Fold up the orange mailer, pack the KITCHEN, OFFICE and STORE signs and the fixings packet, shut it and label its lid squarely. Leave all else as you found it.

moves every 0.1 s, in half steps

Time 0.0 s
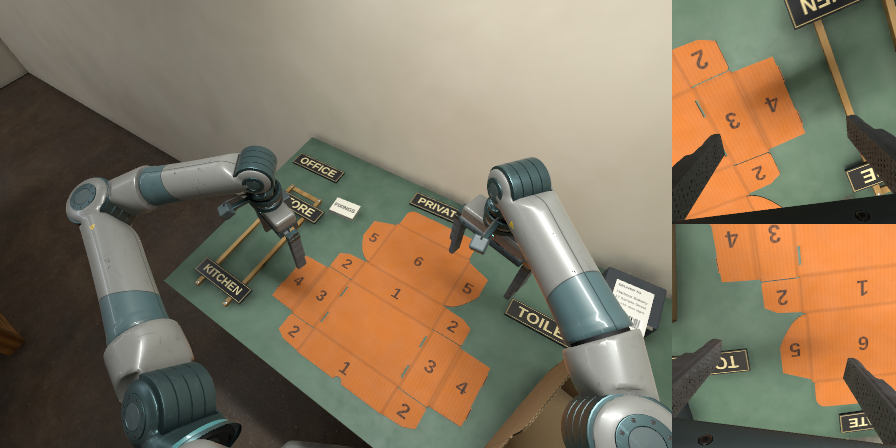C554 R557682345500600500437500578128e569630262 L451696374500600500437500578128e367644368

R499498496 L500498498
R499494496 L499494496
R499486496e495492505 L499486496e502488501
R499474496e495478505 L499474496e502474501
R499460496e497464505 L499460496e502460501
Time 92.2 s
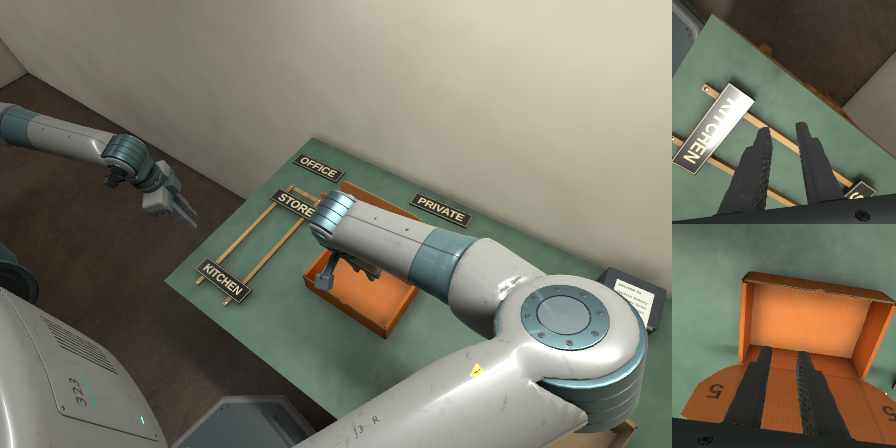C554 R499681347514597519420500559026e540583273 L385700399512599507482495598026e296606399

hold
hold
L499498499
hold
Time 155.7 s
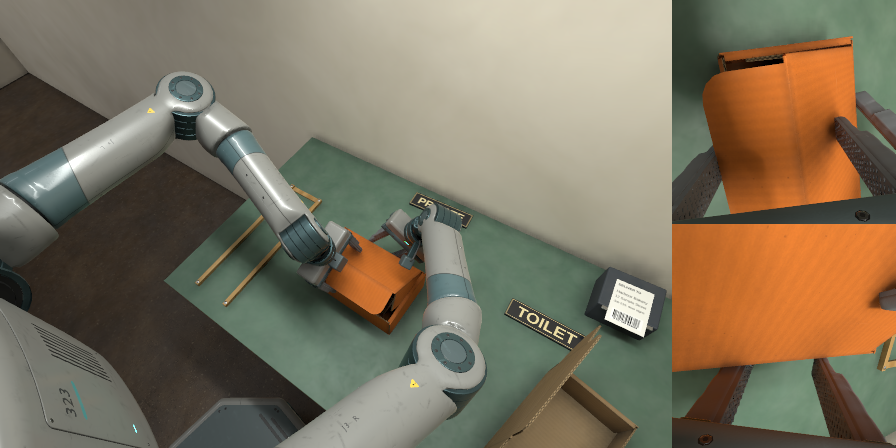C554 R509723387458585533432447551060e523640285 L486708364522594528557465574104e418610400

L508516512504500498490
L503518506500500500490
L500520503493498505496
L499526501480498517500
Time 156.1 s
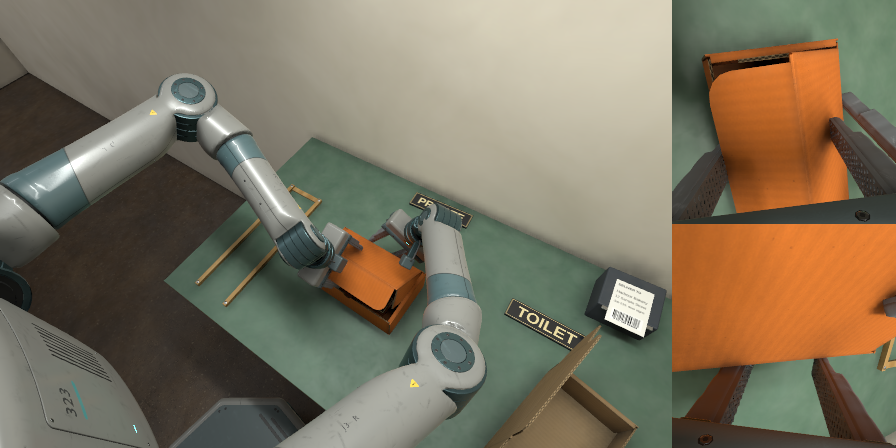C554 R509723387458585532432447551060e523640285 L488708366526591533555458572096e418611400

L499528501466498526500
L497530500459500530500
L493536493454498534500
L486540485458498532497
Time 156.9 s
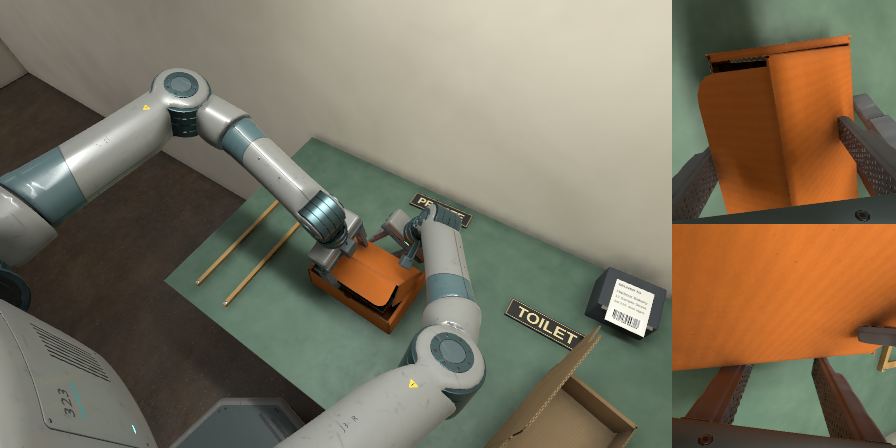C554 R509723387458585532432447551060e523640285 L489708367513598516559479578111e417609401

L476572473463500529500
L476570476466498529500
hold
hold
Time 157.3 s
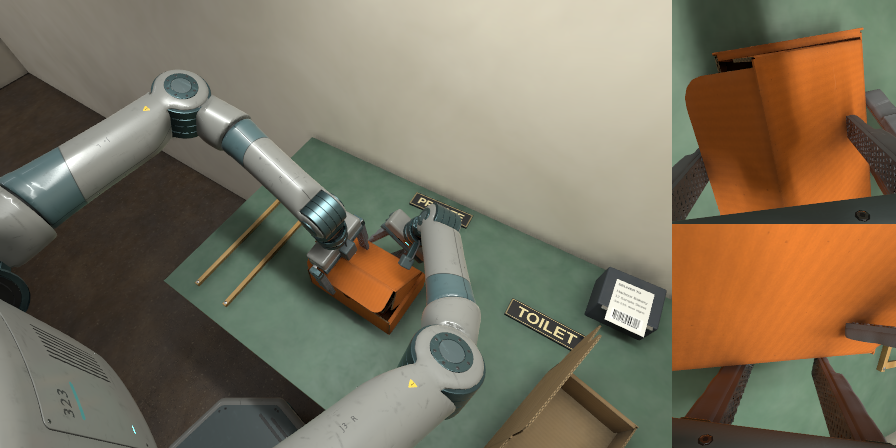C554 R509723387458585532432447551060e523640285 L488710365511599511562484577128e416609401

hold
L491542495483494519500
L496524499489494515500
L496508499498494509510
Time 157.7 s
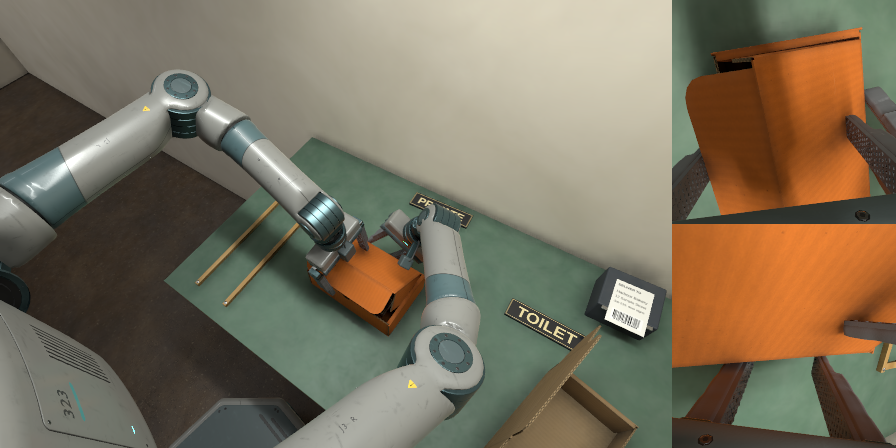C554 R509723386458585532432447551060e523641285 L488710365513598513562482576123e416610401

L491494495500494506500
L481498485498498509500
L482486484497502506500
L481492480
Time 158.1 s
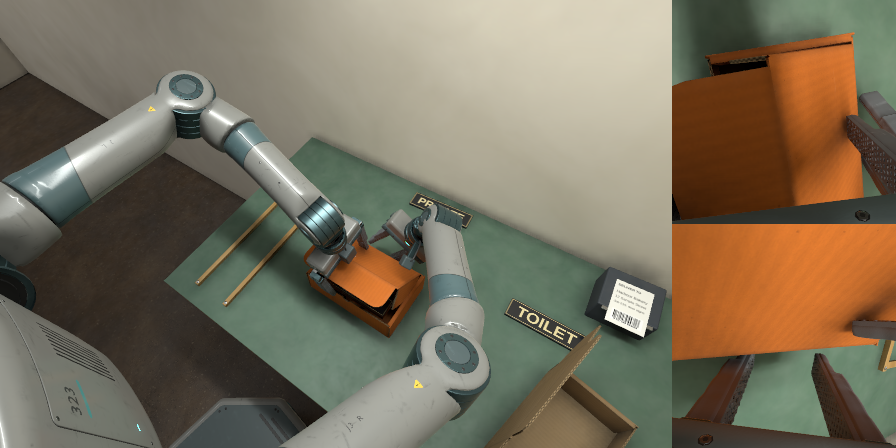C554 R509723386458585532433447551060e523640284 L488709364512598516560480578128e417610401

L480496477500500500500
L480498474
L479494473499500501500
L479488470490500508500e499494501
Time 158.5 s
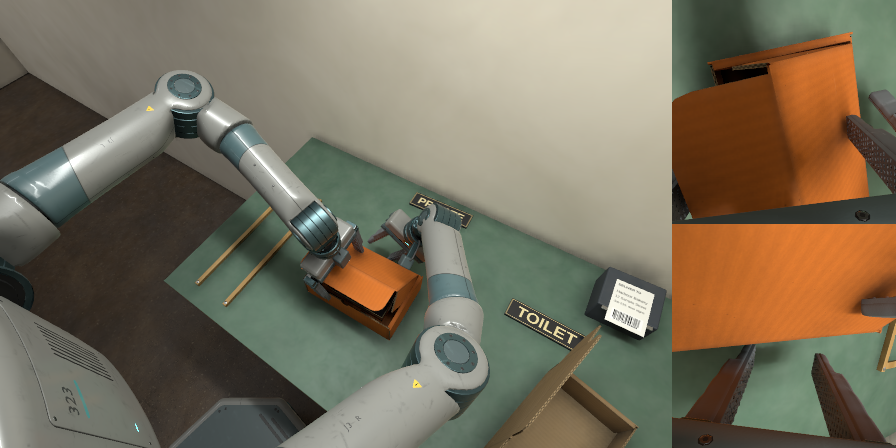C554 R509723387458585532432447551060e523640284 L485709361512598516560480578128e417610401

L480482471482500514500e497486503
L482478478475500518500e493490505
L488476486473500521500
L492478490473500521500
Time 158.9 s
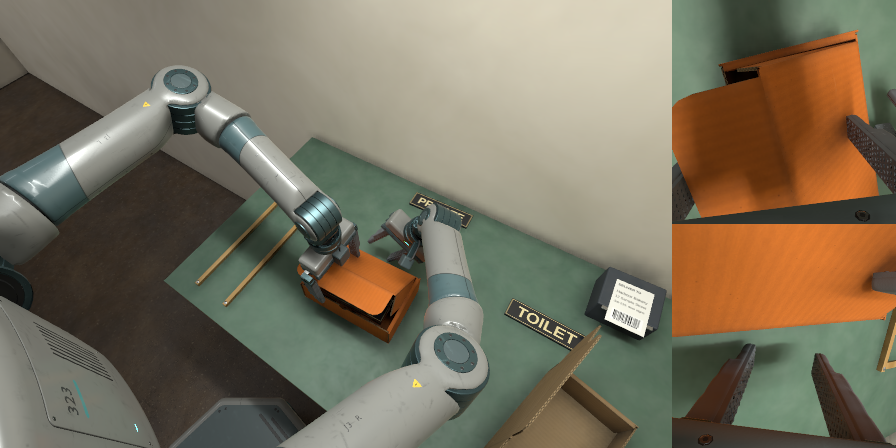C554 R509723386458585532432447551060e523640284 L482705358504600506561493579128e416607402

L494482492474502520500
L495490493479502514500
L495496493
hold
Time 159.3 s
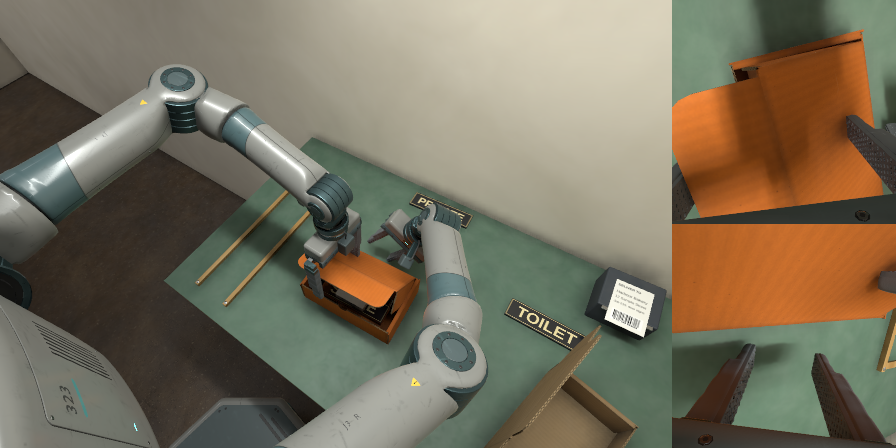C554 R509723387458585532432447551060e523640285 L482703358497600495561505579128e415607402

hold
hold
R497498494 L496512496508502497500
R494498492500498500500 L497520497522500490500
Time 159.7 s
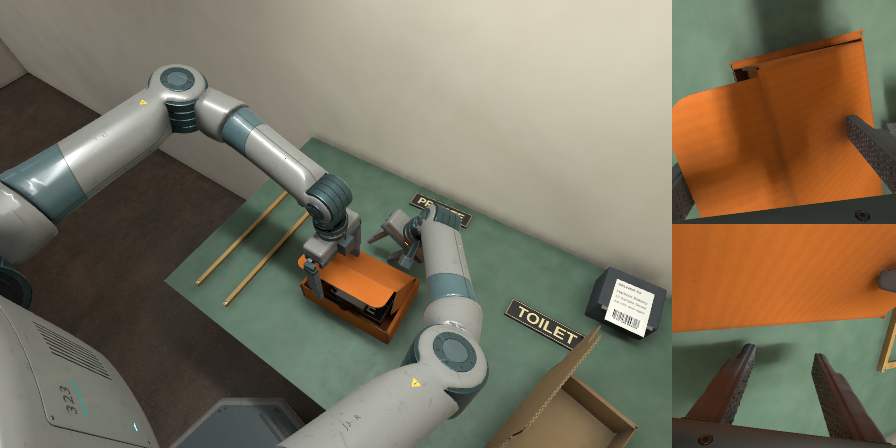C554 R509723386458585532432447551060e523640284 L482703358499600498561503579128e415607402

R492498488500496500500 L496528496532500483500
R488498484 L494532495533500481500
R485498481500494500500 L494532492532502480500
R483498480500494500500 L494532492530502481500e529512480
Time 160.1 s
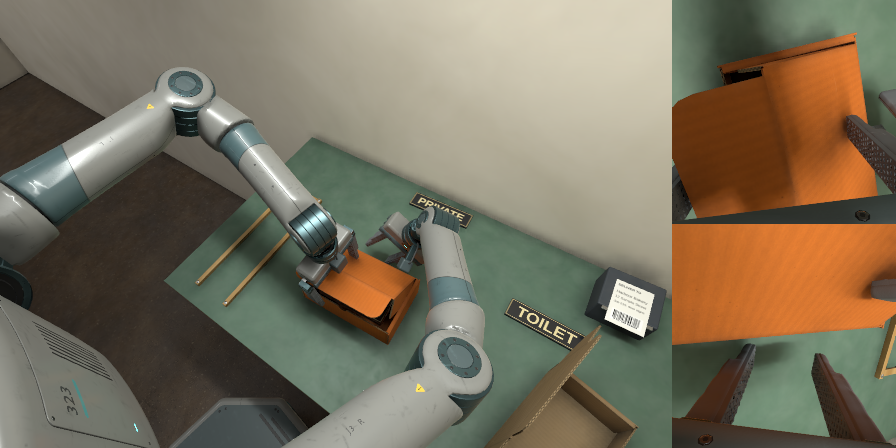C554 R507723384457585531431447549060e524640283 L482708357509598516560482578128e418608400

R483498480500492500500 L495530490527502482500
R483498480500492500500 L495528493525500485500
R485498481 L495520493518500489500
R485498484500494500500 L497510495
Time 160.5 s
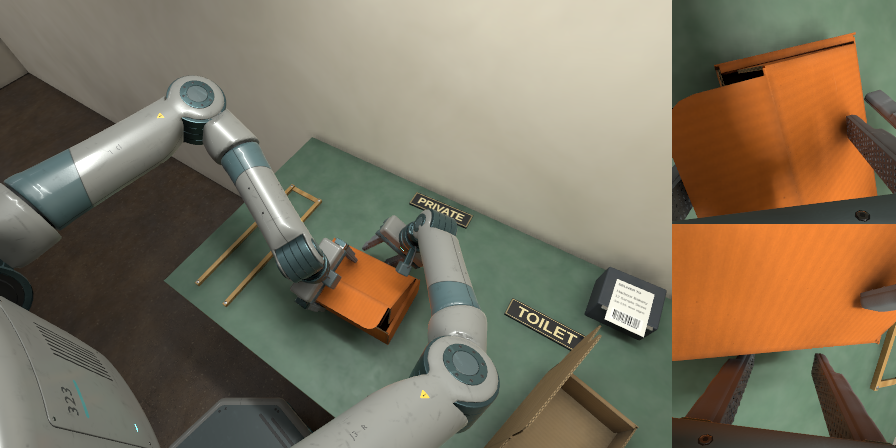C554 R505723381456585529429447547060e525640281 L481712357517594529558467574128e422610397

R489498488 L495492493
R491498492 L494478489
L494476492
hold
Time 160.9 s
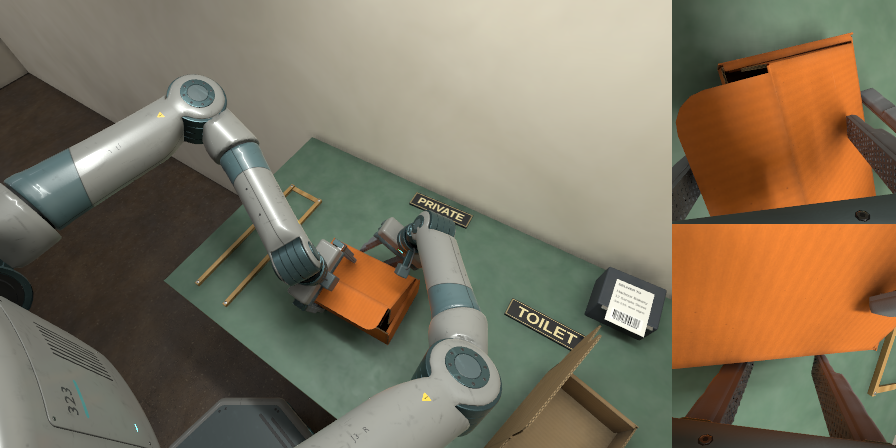C554 R504723380455585529429447546060e526640280 L481710355518594529558466574128e423609396

hold
hold
L499498499
hold
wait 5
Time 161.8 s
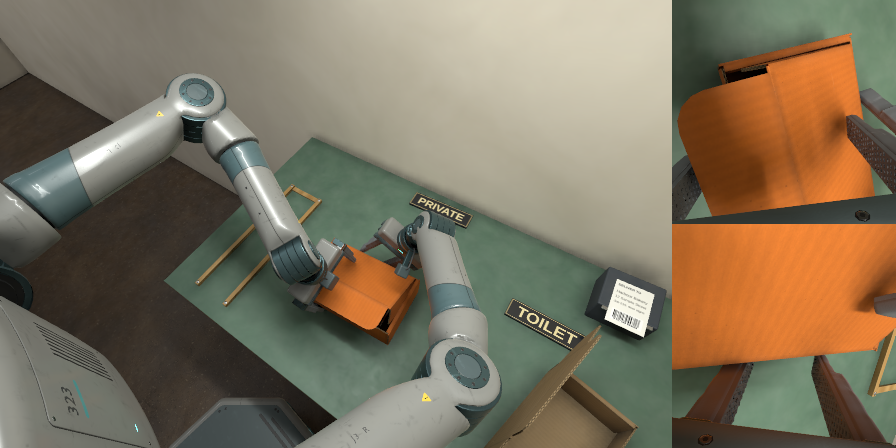C554 R504723380455585529429447546060e526641280 L480709355518594529558466574128e423609396

R497496497 L498460482498492496500
L495420466495484493500
Re496504504 L489386455495484493500e504436498
R497498495e499496507 L482382457494490497490e501426499
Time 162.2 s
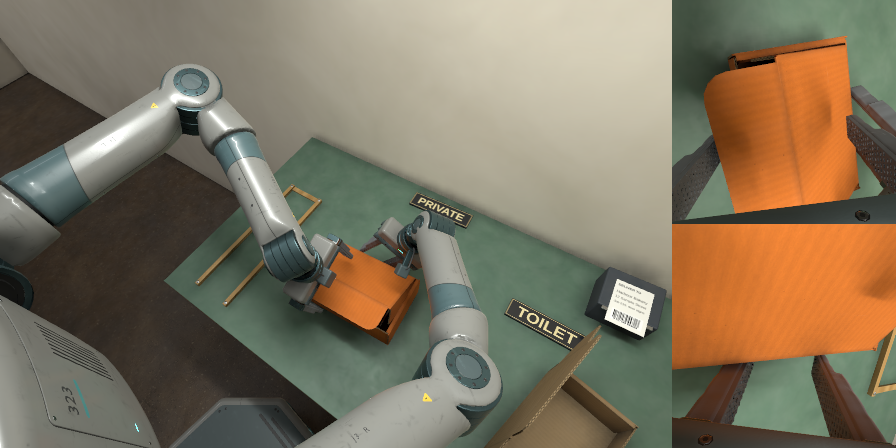C554 R504723380455585529429447546060e526640279 L480698351519594529552466578128e423604396

Re499496504 L484406470492496503500
L489440485488498508476
R497498497 L499478501482498511500
L506504511481500512492
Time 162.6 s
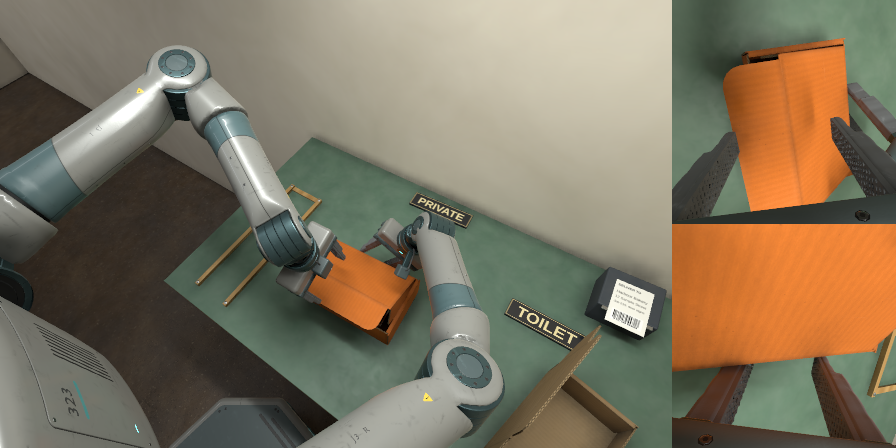C554 R504723380455585529429447546060e527640279 L479689348514596522552474581088e422596397

L508524515482500511500
L508534512488500508500
L505540507
L502542504500500500492
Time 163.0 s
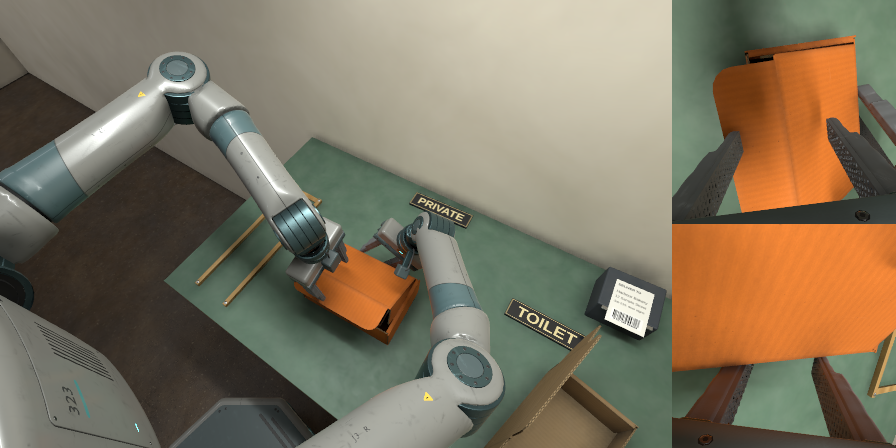C554 R504723380455585529429447546060e527640279 L480694351510598516553481583080e419600399

L502542504507500495500
L502542507512500492493
L505538512516500491500
L509534516519500488493
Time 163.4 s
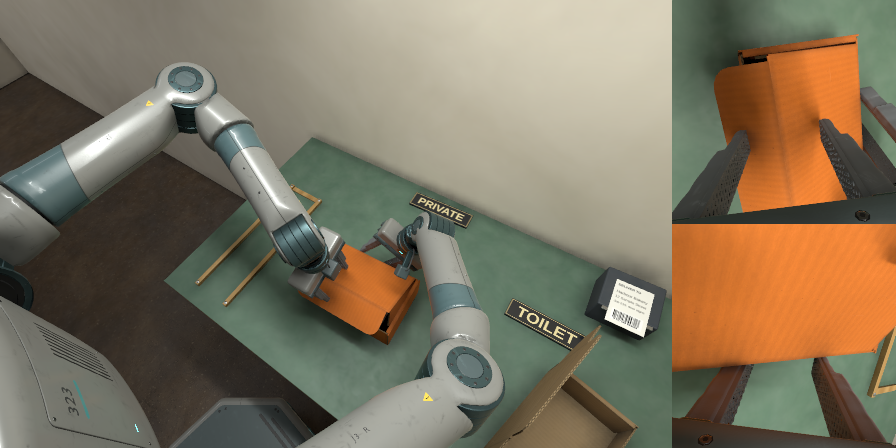C554 R504723380455585529429447545060e527640279 L481701352513597521552475581067e421604398

L512528519518500489500
L512522522515500489500
L512514519
L511508518
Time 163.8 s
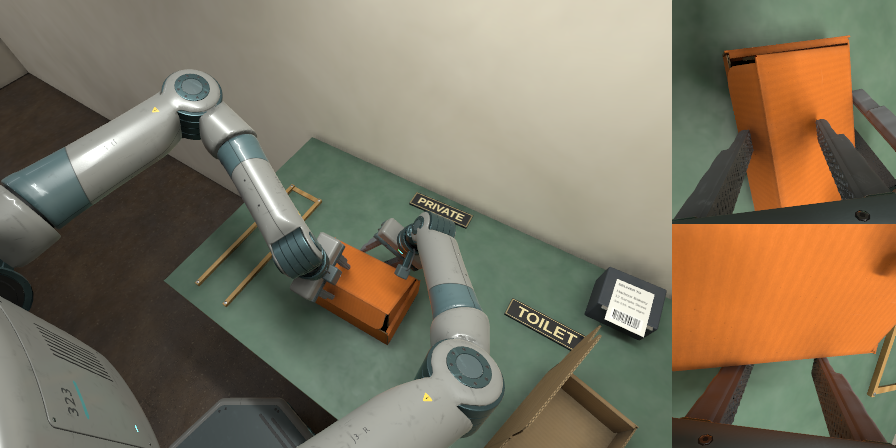C554 R504723380455585529429447545060e527640279 L482704354518594528551467580067e422607397

hold
hold
hold
hold
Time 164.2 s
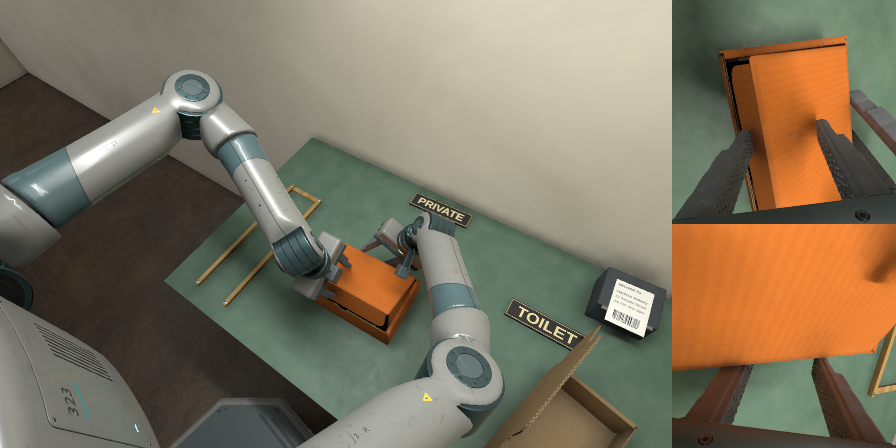C554 R504723380455585529429447545060e527640279 L483704355518594528551467579067e422608397

L505504510493502505500
L508508512482504511500e485496511
L506514511475502515500
L505516507472502516500
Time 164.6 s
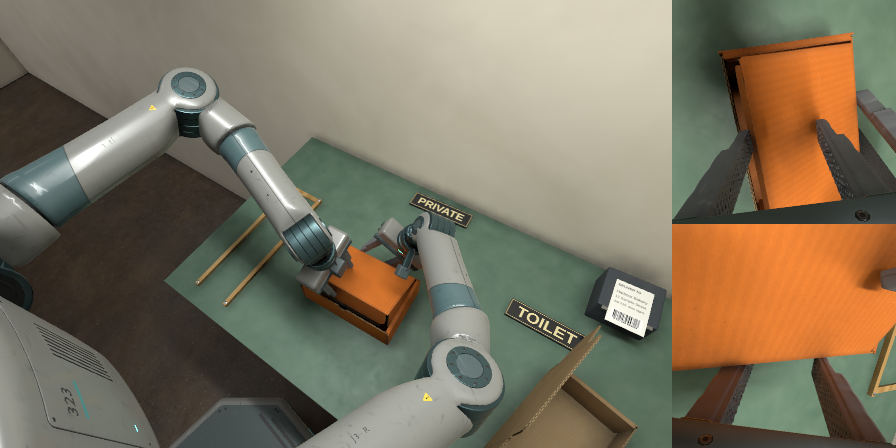C554 R504723380455585529429447545060e527639279 L484706356512598519554478581067e420607398

L501522501484500509500
L499524499496500502500
L497524497507500495500
L497520495510500492507
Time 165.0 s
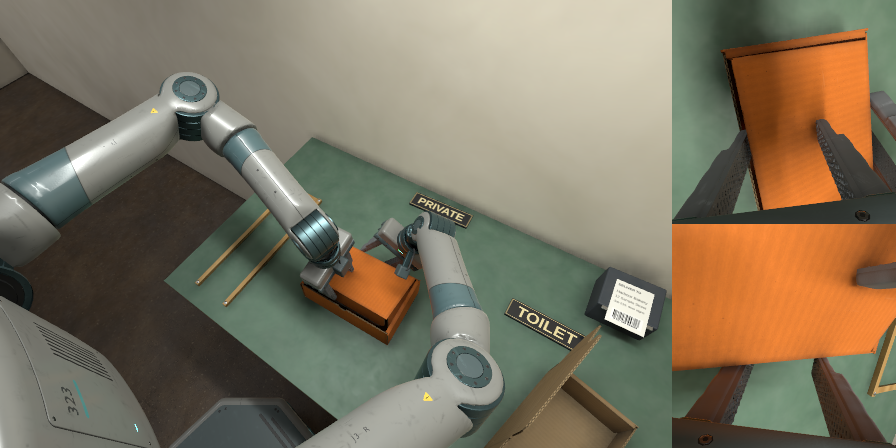C554 R504723380455585529429447546060e527639279 L483710356510598515555482582068e420610399

L495516493503500497500
L491516489492500506505
L491516489481500512500
L489516485474500517506
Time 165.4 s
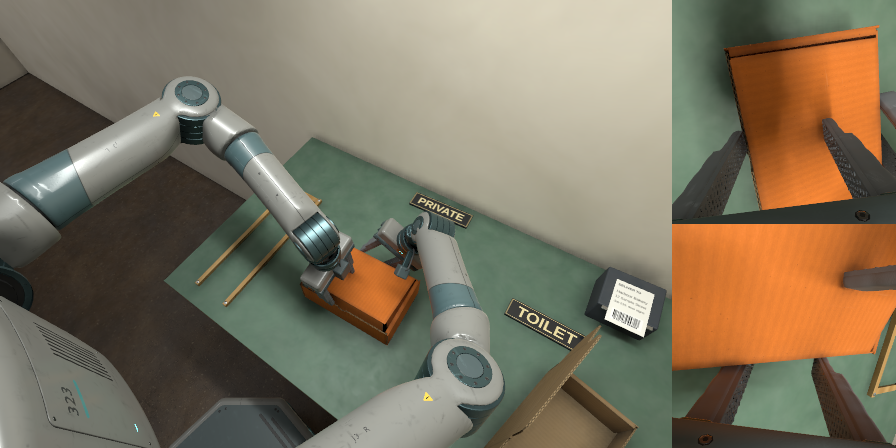C554 R504723380455585529429447546060e527639279 L482713354507599510555488583086e419612399

L489518485475500515500
L491518486482500511500
L492522488489500506500
L494522492
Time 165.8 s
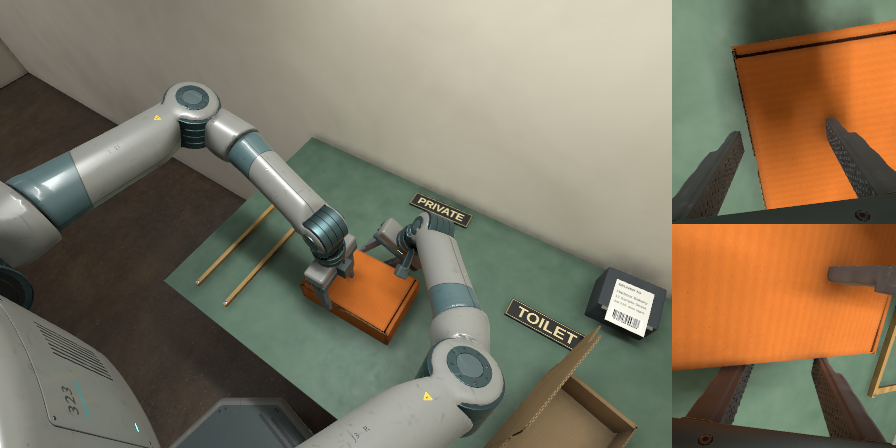C554 R504723380455585529429447546060e527639279 L482715353501600501555498583086e418615399

L494516495
L496510496
hold
L496506496497500503500
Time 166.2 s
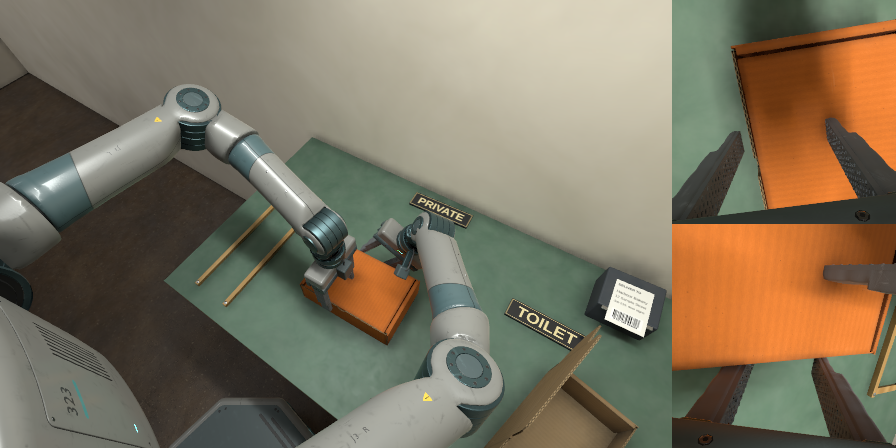C554 R504723380455585529429447546060e527640279 L482716353501600502555498583086e418616399

hold
hold
R513480498500502500500 L496490496
R530460497 L496470496e500482503
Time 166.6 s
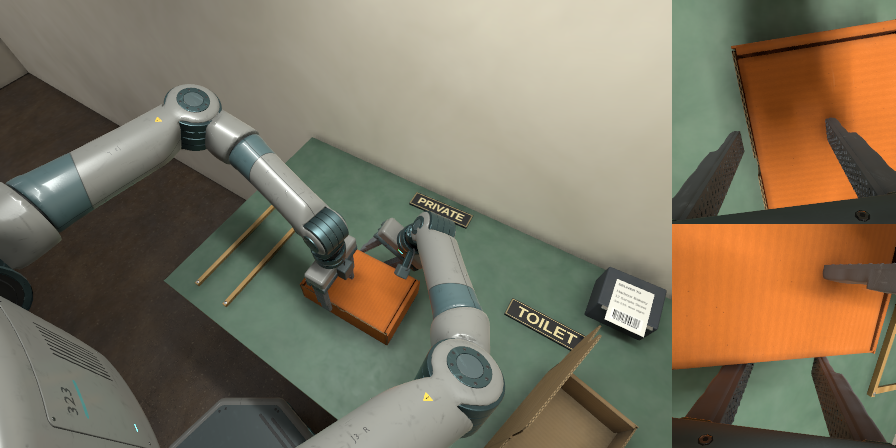C554 R504722380455585529429447546060e527639279 L481716353501600501555499583086e418616399

R549430490 L496440496e500460506
R563410481500502497494 L496418502497504500470
R587420466503500484500 L477428522499530501500
R611442452505496467494e545438449 L459448546500562500462
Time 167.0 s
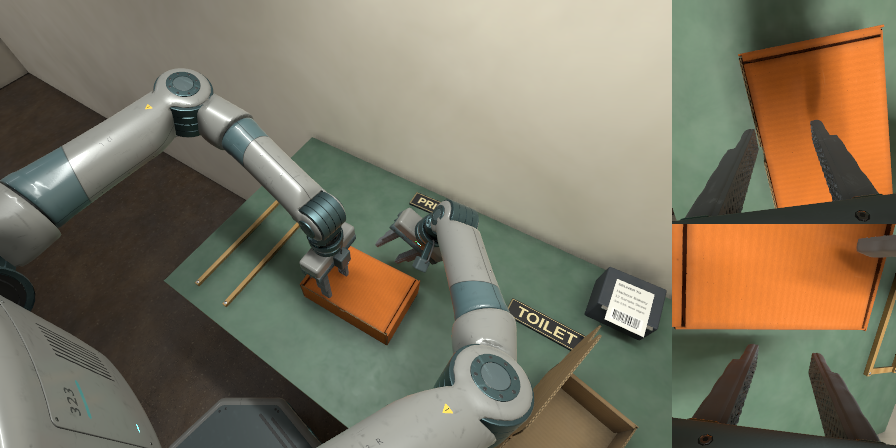C554 R516710376459586530427449546047e532633275 L480705354500600500562500579042e417609401

R629466441506494452500e547436445 L449468559500586500500
R637474440505492440493e544428442 L448478564500596500480
R641476439503490430500e538428448 L451482561500600500500
R641476439500488422494 L453482558501602501487
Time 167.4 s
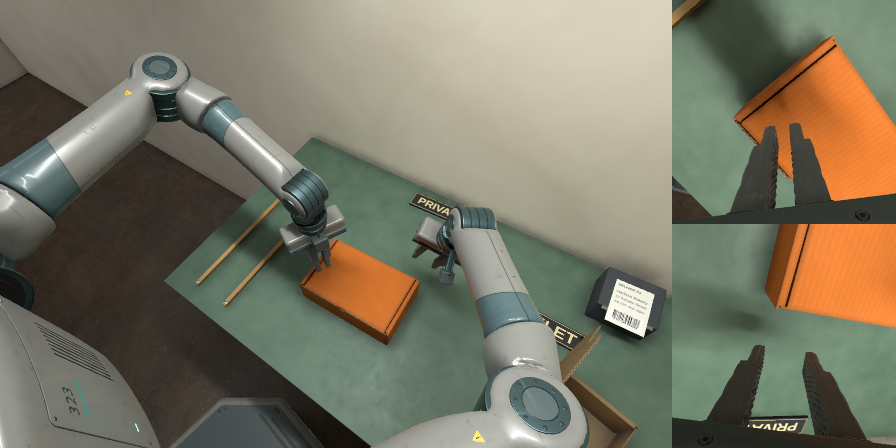C554 R538707367488594531412475541034e540621265 L472702365501600500593499538000e407604407

R643478437496486418500 L455484553501602501500
R640480435491486414494 L455484553501602501500
R638486430488486411500 L452484556500602500500e442478523
R635490428484486410494 L449484559500600500500
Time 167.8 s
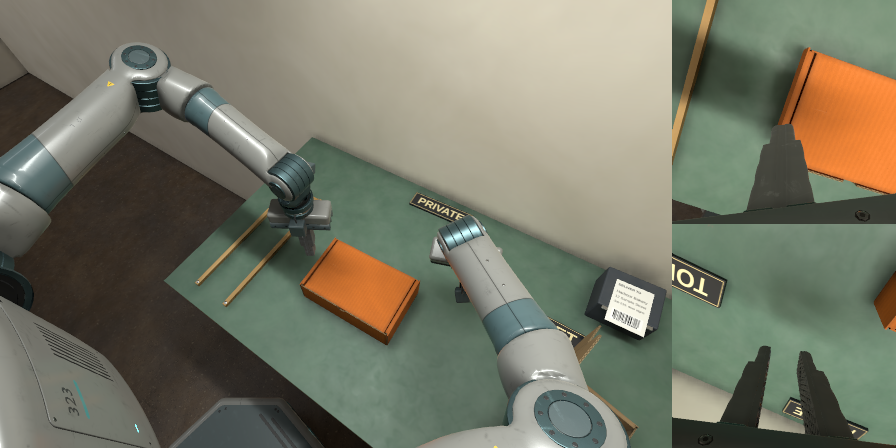C554 R560705356530592527408520534022e543612259 L465700373500600500598500482000e397600411

R633494424480488409500 L451484558500588500500
R633496424475490411500e495506514 L455484553500574500500
R635500425471492412500e490524523 L469488537500548500500
R636504429470496414500e483542533
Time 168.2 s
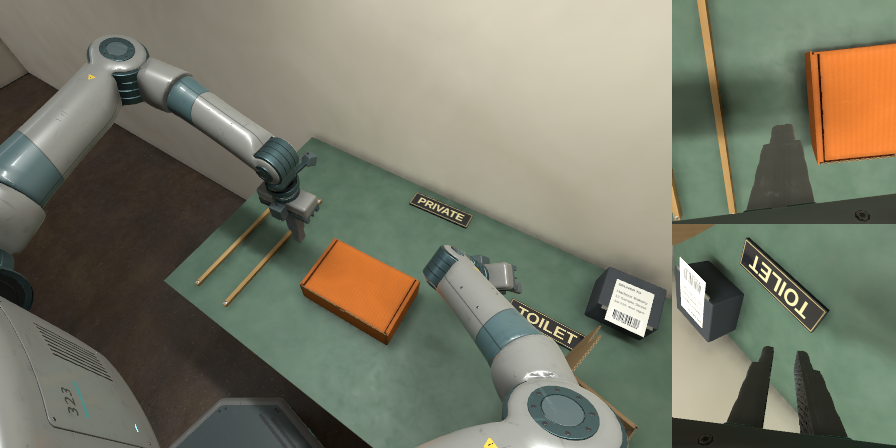C554 R582705344568571519427564523023e544611259 L459698381501600500585499447000e387598414

R638506433469498418500e479572532 L493496507501510501500
R641508436468502422500e473596527 L497498500
R643514440468504431500e467612524
R639522445470506438500
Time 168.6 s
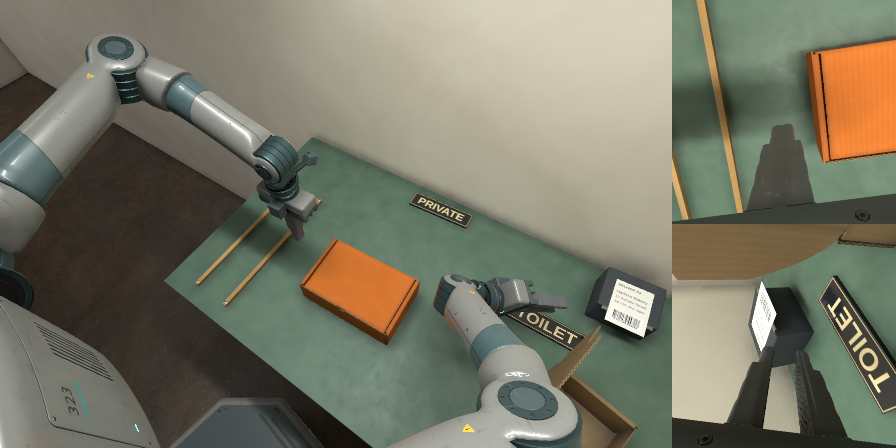C554 R605707334591540508459591510023e540623262 L458697382500600500583500445000e387597415

R620528457475506450500e451616534
R593530468480506463500e447606538
R558524480e458578529
hold
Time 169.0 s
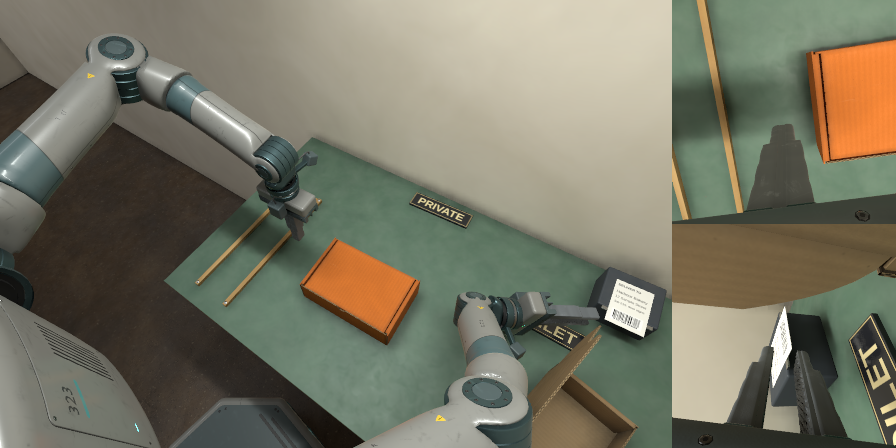C554 R619711330597522503478598500023e534639267 L458697382500600501583500445000e387597415

R510504492497502494500
R500502494
R497500497
R499498499500500500500
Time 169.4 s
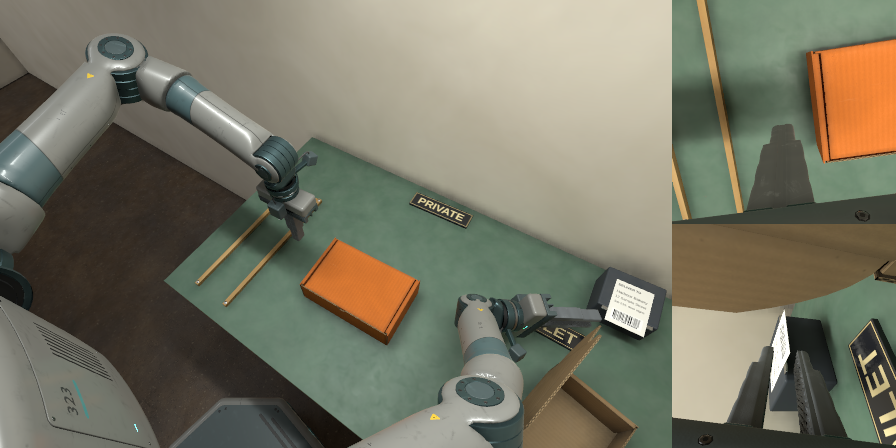C554 R620712329598521502479598500023e532641268 L458697382500600501583500445000e387597415

R501498499
R518502498
R538508497
R551512497
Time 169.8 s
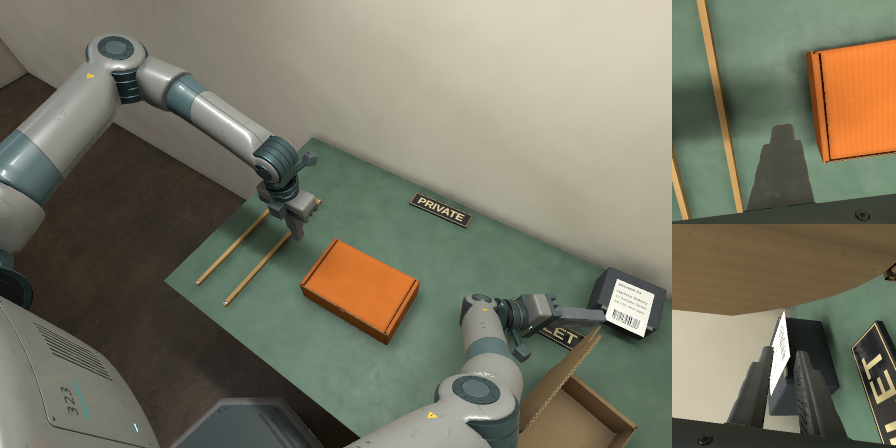C554 R624713330598521502479598500023e532642268 L458697382500600501583500445000e387597415

R552512499
R545510498
R535506500
R522502496
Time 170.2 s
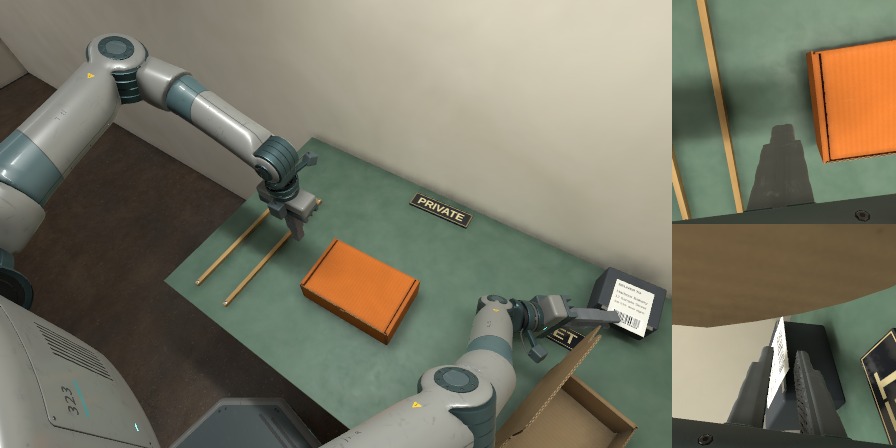C554 R632715330598521502479598500023e527647273 L458697382500600501583500445000e387597415

hold
hold
R497496497500500500477
hold
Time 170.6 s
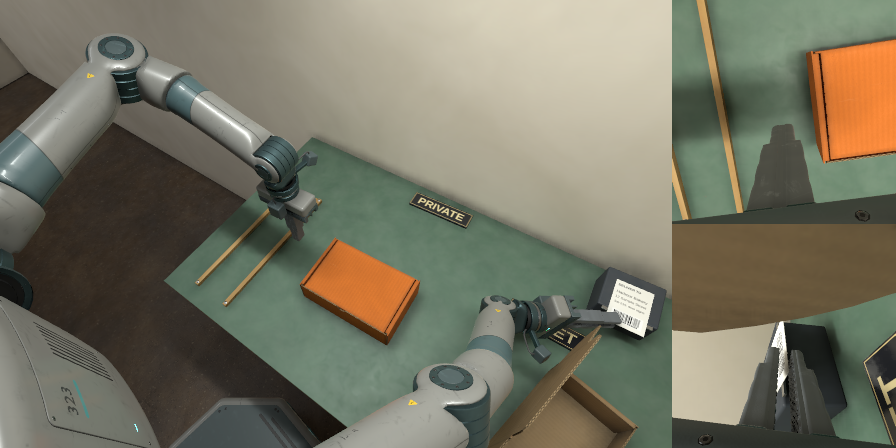C554 R633715330598520502480598500001e525649274 L458697382500600501583500445000e387597415

hold
hold
hold
hold
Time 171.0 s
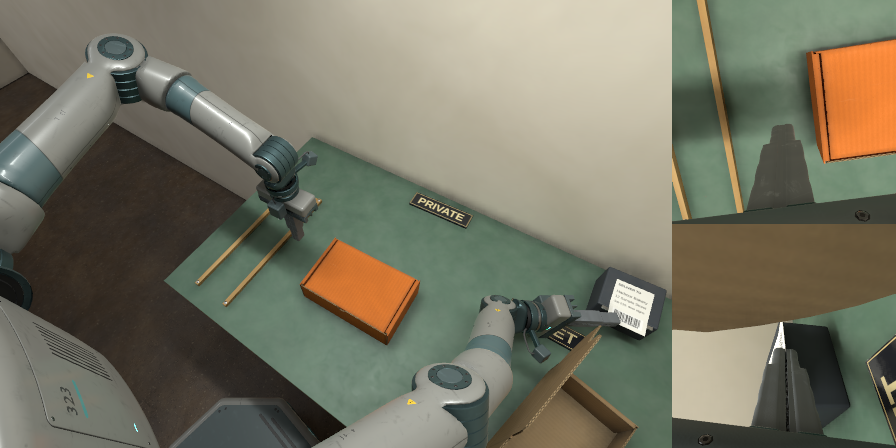C554 R633714330598520502480598500000e525649274 L458697382500600500583500445000e387597415

hold
hold
R494496497
R493490496
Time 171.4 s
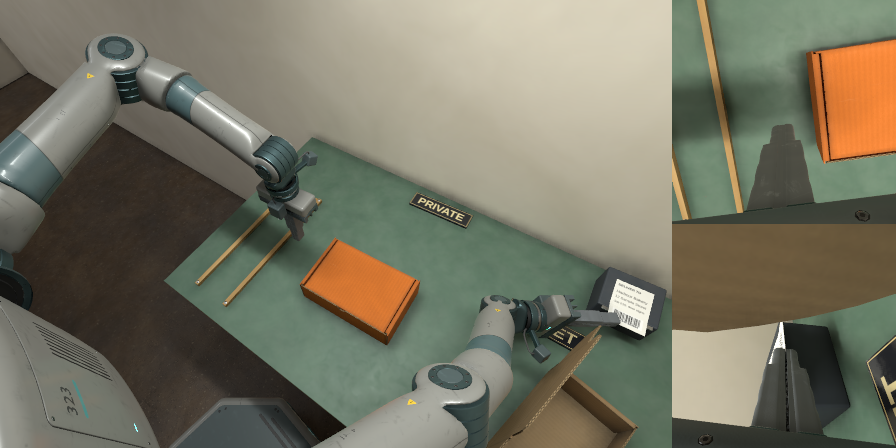C554 R633714330598520502480598500000e525649274 L458697382500600500583500445000e387597415

R490480496
R484468497
R479454497
R473448497
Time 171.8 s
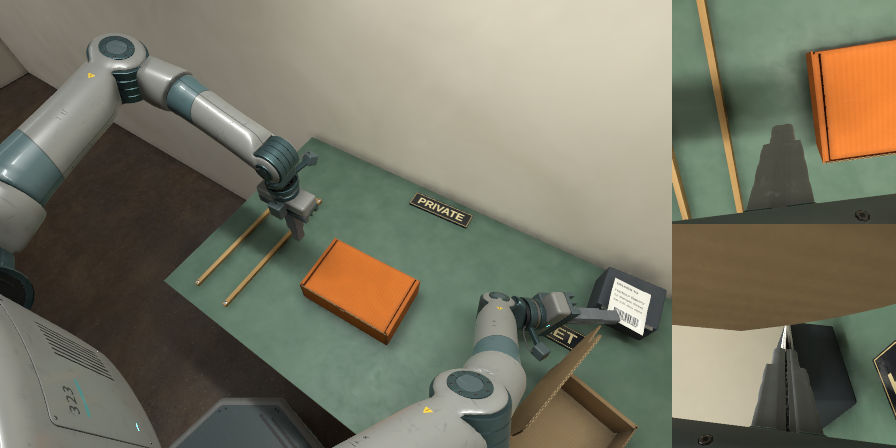C554 R631710329598521502479598500000e530644270 L458697382500600501584500445000e387597415

R476438497e534448480
R476442497
R480454498
hold
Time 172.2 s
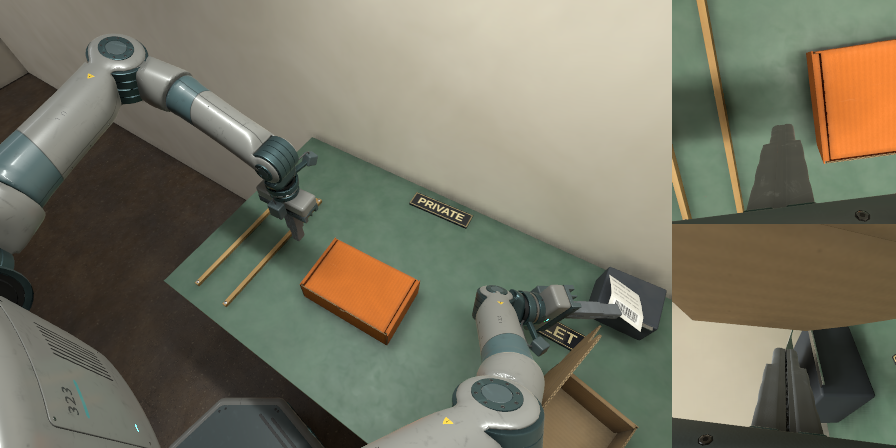C554 R627702329598521502479598500000e536635266 L458697382500600500583500445000e387597415

R493486496
hold
hold
hold
R480484504500496500500 L514502488
